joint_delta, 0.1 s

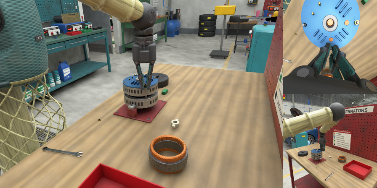R joints 119 46 48 104 -74 -66 -48, 744 -274 150, 0 0 -100, 100 8 0, 9. Torso joints 700. Camera 802 -954 424, -10 90 -42, 100 9 -4

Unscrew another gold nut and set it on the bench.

R479505526492487486240497 T502
